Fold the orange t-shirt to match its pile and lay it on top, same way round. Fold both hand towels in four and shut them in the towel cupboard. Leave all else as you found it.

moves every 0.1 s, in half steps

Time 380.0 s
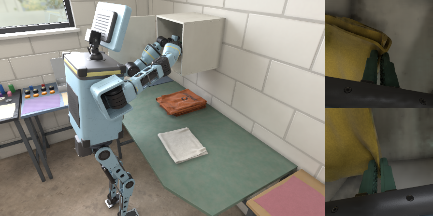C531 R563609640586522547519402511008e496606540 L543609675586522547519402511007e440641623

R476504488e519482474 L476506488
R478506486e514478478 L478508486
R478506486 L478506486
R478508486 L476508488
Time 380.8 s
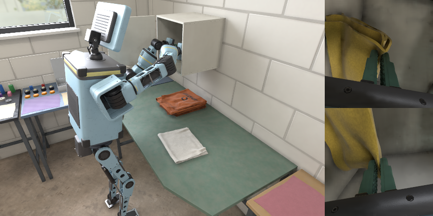C531 R552613634585522547520403511008e503601531 L533613669585523547520403511007e436654621

R476510488499500502500 L476510488
R478510489499500502500 L478512489499500502500
R487506491 L485506493
hold
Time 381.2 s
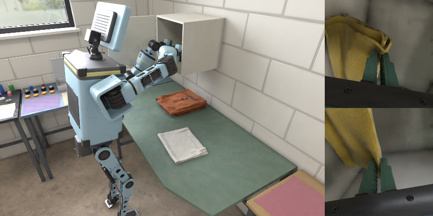C531 R548615632585523547520403511008e505600529 L529614667585524547521403511007e434658621

hold
hold
hold
R510484506 L512484508501500498500
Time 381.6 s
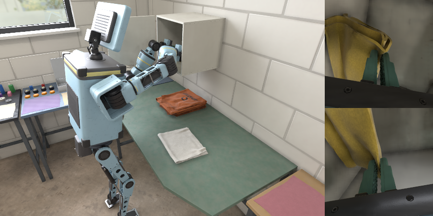C531 R549615632585523547520403511008e505600529 L529614667585524547521403511007e434658621

R522470514 L524470512
R525462516501500498500 L528462516501500498500
R525468516 L528468516501500498500
R528474516501500498500 L527474515501500496500
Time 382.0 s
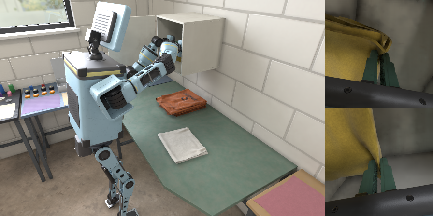C531 R554608635585523547520403511008e502599532 L535608670585523547520403511007e437649623

R530482515503500497500 L527482515
R528486516 L528486516503500497500
R528486516501500496500 L530484517
R528486516 L528486516503500497500
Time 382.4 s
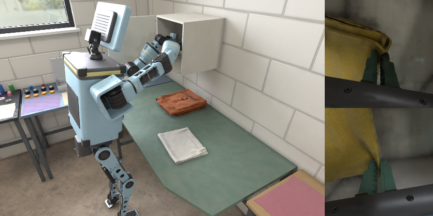C531 R561604639586520547518402510008e498601537 L542603674586520547518402510007e439642624

R528488516 L527486515
R518492510501500498500 L516492509
hold
hold
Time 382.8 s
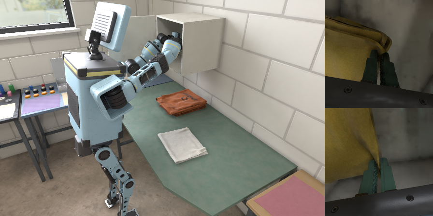C531 R564603641586520547517402510008e493603542 L545602676586519547517402509007e440636624

hold
R500498500
hold
hold
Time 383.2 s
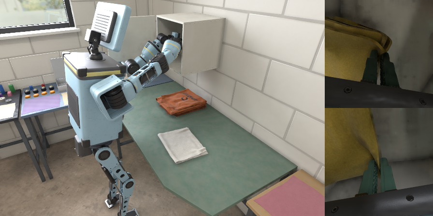C531 R564602641586520547517402510008e493603542 L545602676586519547517402509007e440636624

hold
hold
hold
hold
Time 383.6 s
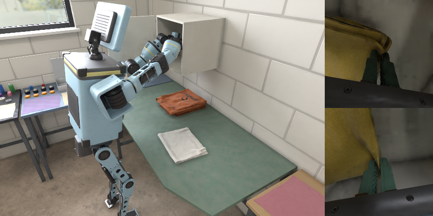C531 R564602641586520547517402510008e493603542 L545602676586519547517402509007e440636624

hold
hold
hold
hold
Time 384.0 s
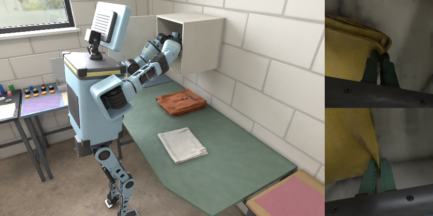C531 R564602641586520547517402510008e493603542 L545602676586519547517402509007e440636624

hold
hold
hold
hold
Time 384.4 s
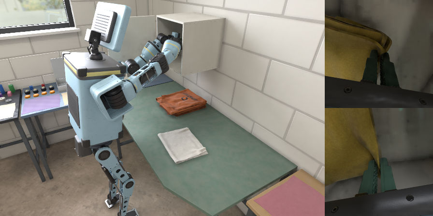C531 R564602641586520547517402510008e493603542 L545602676586519547517402509007e440636624

hold
hold
hold
hold
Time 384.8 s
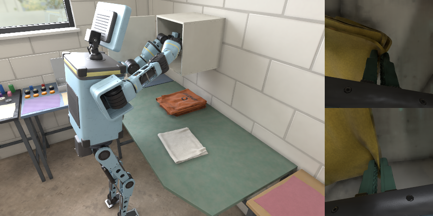C531 R564602641586520547517402510008e493603542 L545602676586519547517402509007e440636624

hold
hold
hold
hold
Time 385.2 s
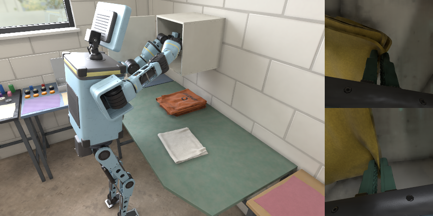C531 R564602641586520547517402510008e493603542 L545602676586519547517402509007e440636624

hold
hold
hold
hold
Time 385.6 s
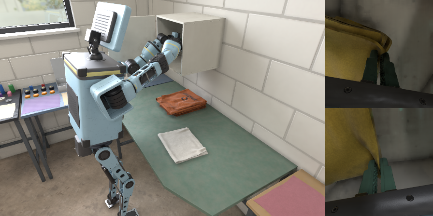C531 R564602641586520547517402510008e493603542 L545602676586519547517402509007e440636624

hold
hold
hold
hold
R495516496503498497500 L496514499501500496500
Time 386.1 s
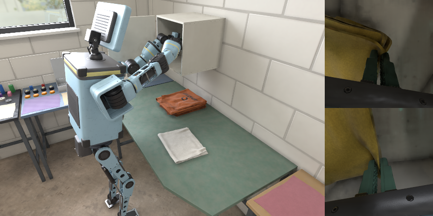C531 R564602641586519547517402509008e493603542 L544602676586519547516402509007e440636624

R487530491505498494500 L487528494502498494500e493546489
R468532478 L469530481e489566485
R446516468 L446512468501500498500e483570489
R431512460 L430514462e478572489
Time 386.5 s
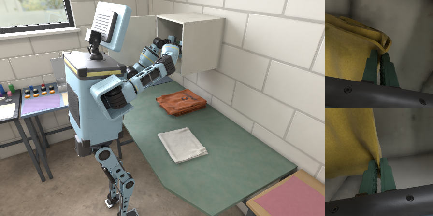C531 R555609635586516548515401508008e502601533 L536608671586517548514401508007e438649622

R423512458 L423514458e472570487
R421514457 L423516458e470566485
R423518458 L423520458e472564484
R443516468 L443518468
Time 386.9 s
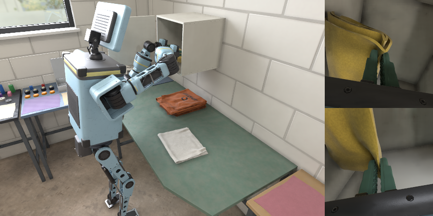C531 R538612626586516548514401508008e507597525 L519612662586517548514401508007e431664618

R473506485 L475508486
hold
L502502501
hold
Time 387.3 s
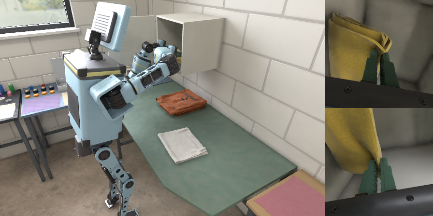C531 R537613625586517548514401508008e507597524 L517612661586517548515401509007e430667618

hold
hold
R500498500 L500498497
R500498500
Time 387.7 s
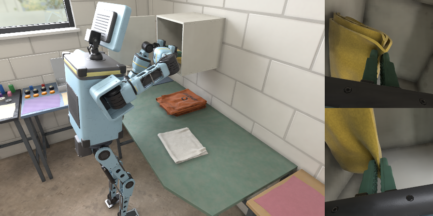C531 R537613625586517548514401508008e507597524 L517612661586517548515401508007e430667618

hold
hold
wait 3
R488512495 L490512494
R478524489500500503500 L478526489499500502500
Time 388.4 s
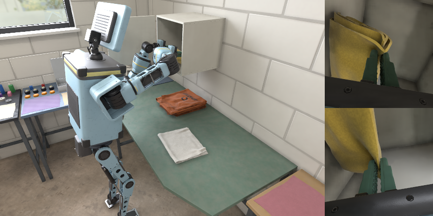C531 R536613625586517548514401508008e507597524 L516613660586517548514401508007e430668617

R475530486 L473532488500502503500
R475528486499500502500 L473530488500502503500
R475534486497502503500 L475536486497500503500
R473538485499502504500e500504503 L473540485497500503500
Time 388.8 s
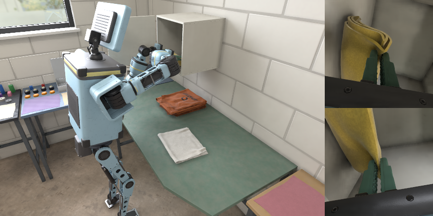C531 R530620622586519547517402509008e508599523 L511620657586519547517402509007e425675616

R470542485499500504500 L473544485499500504500
R472538487497500503500 L475542486
R476538488496500505500 L476540488497500503500e477528481
R481538489498500506500 L482538490498500506500
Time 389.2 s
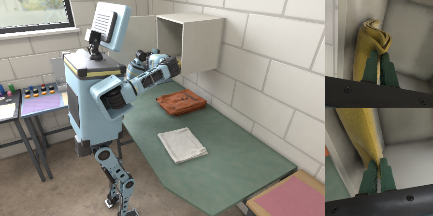C531 R524629619585522547519402511008e508601524 L505629654585522547519402511007e419682612

R482540490498500506500 L485536490498500506500
R487536491496500507500 L485536493496500507500
R490520497 L490522497
R497506500
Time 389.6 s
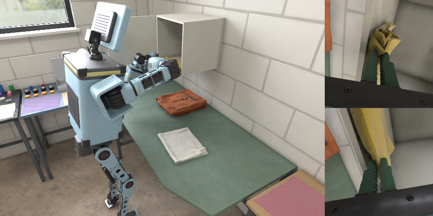C531 R521636617584527547523404513007e509604524 L502636652585526547523404512007e416686611

R500502500
hold
hold
L500500500
L500502500
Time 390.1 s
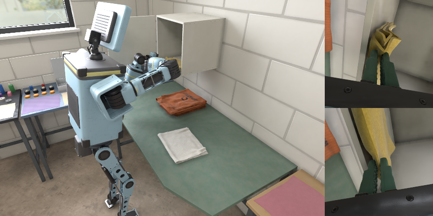C531 R521636617584527547523404513007e509604524 L502636652585526546523404512007e415686611

R502500501
L502502501
hold
hold
hold
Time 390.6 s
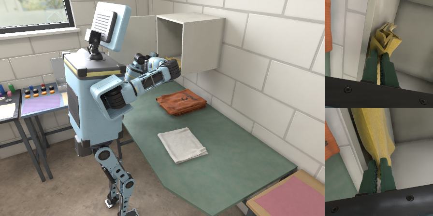C531 R522636617584527547523404513007e509604524 L502636653585526546523404512007e415686610

R509504505497500503500 L507504504497500503500
R518510507 L515508507496500505500
R521508510497500503500 L518506510
R521504510 L519502511
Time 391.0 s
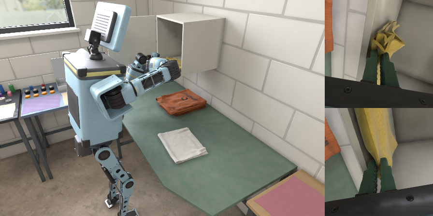C531 R524638618584529546525404514007e509605524 L505637654584529546525404514007e417684611

R519500511 L521502512
R521500512 L521502512
R521500512 L521502512
R521502510 L519502511
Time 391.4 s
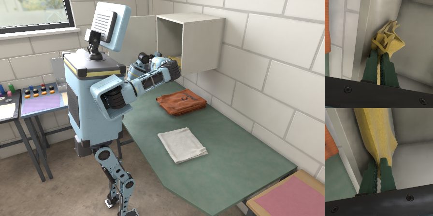C531 R529637621584529546525404514007e509606525 L509637656584529546525404514007e419682613

R521502510 L521500510
R521500510 L522502511e513488498
R521500512 L521502512
R519500511 L519500511
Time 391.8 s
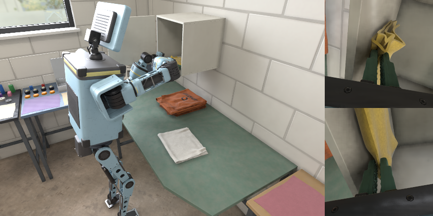C531 R533637623584529546525404514007e509606525 L514637659584528546525404514007e421680613

R512500508 L512502508
hold
hold
hold
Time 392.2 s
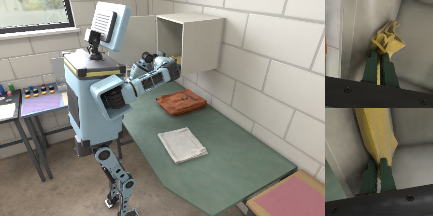C531 R535637624584529546525404514007e509607526 L515637660584529546525404514007e421679613

R495500496 L495502496
R488502492 L490502494
R487502491 L487502491
R485500493501502498500 L488502492
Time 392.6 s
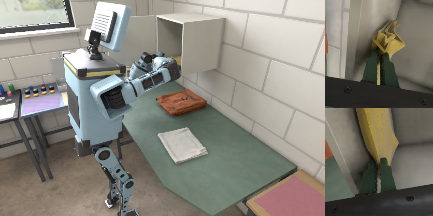C531 R533638623584529546525404514007e509607525 L513637658584528546525404514007e420680613

L493502496
hold
hold
hold
R498498499499500502505 L499500502500500503505
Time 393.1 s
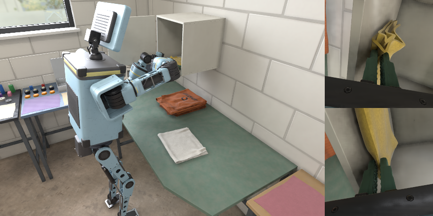C531 R532638622584528546525404513007e509606525 L512638658584529546525404514007e420681613

R498496499499498502510 L497498500500500503511
R498494499 L498496499
R498496499500500500509 L498496499500500500508
R498492499 L498492499
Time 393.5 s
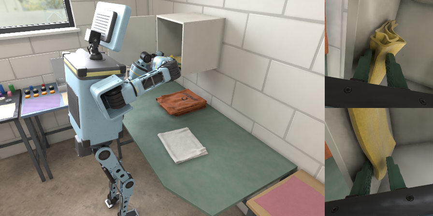C531 R532636622584528546525404513026e509605525 L512636658584529546525404513025e420680613

R494498498497500500504 L494498498499500502505
R482496490 L482494490
R467496483499500502504 L467494483499500502505
R461492480 L463492479
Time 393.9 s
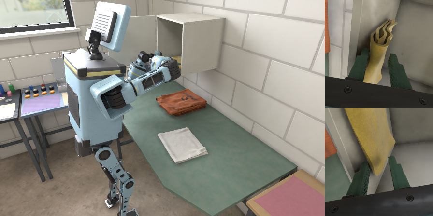C531 R527635620584529546525404514034e509604524 L508635656584529546526404514034e420681613

R460492479500500500509 L463492479500500500508
R458488475499500502500 L457488477500500500500e493512489
R451492471499500504508 L450490473499500504508e493512486
R448488472499500504500 L446488470
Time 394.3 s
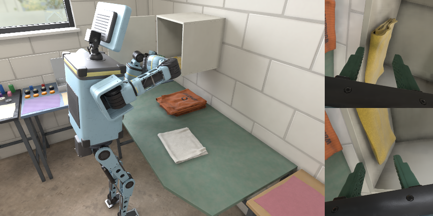C531 R517633614583530547526405515050e509602523 L497633650583531546527405514050e418684611

R450486473 L451486471497500503500
R469496484 L469496484
R491498495499502502500 L491498495
hold
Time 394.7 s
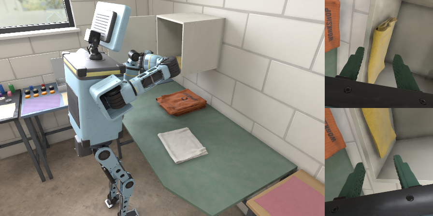C531 R512632611583532546528405516050e509600523 L492632647583532546528405516050e417685610

hold
R510510506500500500483 L510508506500500500484
R518518513500500500466 L519516511501500498467
R524522515 L525520514
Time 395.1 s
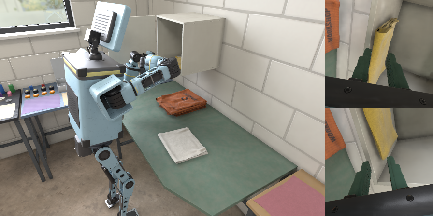C531 R514633612583532545528405516029e509601523 L494633648583532546528405515027e416685610

R524520515500498500471 L525518514500500500473
R524520512 L524518512
R524518512501500498500 L522516511
R522512514 L522512514
